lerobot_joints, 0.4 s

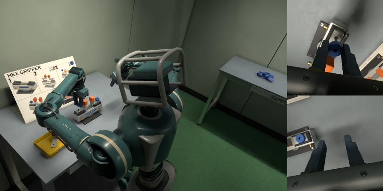R joints 104 67 -89 123 -100 87 63, 451 -283 197, 42 -5 -91, -13 -99 0, 35. L joints 92 5 -85 70 -89 95 167, 499 -34 138, 0 -2 -100, 98 19 -1, 25. Torso joints 388. Base. Camera -244 567 916, 39 -71 -58, -80 -57 16
{"right_j1.pos": 104.0, "right_j2.pos": 67.3, "right_j3.pos": -89.0, "right_j4.pos": 122.7, "right_j5.pos": -100.0, "right_j6.pos": 87.3, "right_j7.pos": 62.6, "right_grip.pos": 31, "left_j1.pos": 92.0, "left_j2.pos": 4.6, "left_j3.pos": -84.6, "left_j4.pos": 70.4, "left_j5.pos": -89.4, "left_j6.pos": 95.2, "left_j7.pos": 167.2, "left_grip.pos": 22, "t1.pos": 387.6, "forward.pos": 0.0, "left.pos": 0.0, "turn_left.pos": 0.0}

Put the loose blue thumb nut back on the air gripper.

{"right_j1.pos": 104.0, "right_j2.pos": 67.3, "right_j3.pos": -89.0, "right_j4.pos": 122.7, "right_j5.pos": -100.0, "right_j6.pos": 87.5, "right_j7.pos": 63.0, "right_grip.pos": 31, "left_j1.pos": 90.9, "left_j2.pos": 4.4, "left_j3.pos": -85.3, "left_j4.pos": 70.2, "left_j5.pos": -90.2, "left_j6.pos": 94.1, "left_j7.pos": 169.7, "left_grip.pos": 14, "t1.pos": 387.6, "forward.pos": -0.1, "left.pos": 0.1, "turn_left.pos": 0.0}
